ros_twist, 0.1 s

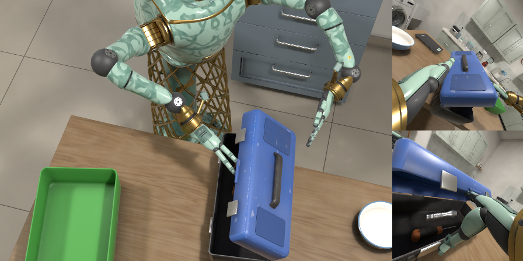R 468 -165 153, 27 29 -92, 96 2 29, 81, tips 11 -13 101, 28 121 81, 3 129 86. L 488 66 202, -38 -92 -7, -90 35 25, 25, tips 47 -87 63, 23 -121 81, 4 -129 86. Camera 1134 -616 1676, -44 24 -87, 50 87 -1

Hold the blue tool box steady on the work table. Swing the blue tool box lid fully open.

right_twist: {linear: {x: 0.048, y: 0.000, z: 0.072}, angular: {x: -0.44, y: -0.02, z: 0.43}}
right_gripper: {position: 0.081}
right_thumb: {thumb_x: 0.000, thumb_y: 0.000, thumb_z: 0.000}
right_index: {index_x: -0.035, index_y: -0.018, index_z: 0.020}
right_middle: {middle_x: 0.000, middle_y: 0.000, middle_z: 0.000}
left_twist: {linear: {x: -0.108, y: -0.047, z: 0.135}, angular: {x: 0.04, y: -0.02, z: 0.15}}
left_gripper: {position: 0.025}
left_thumb: {thumb_x: 0.000, thumb_y: 0.000, thumb_z: 0.000}
left_index: {index_x: 0.000, index_y: 0.000, index_z: 0.000}
left_middle: {middle_x: 0.000, middle_y: 0.000, middle_z: 0.000}
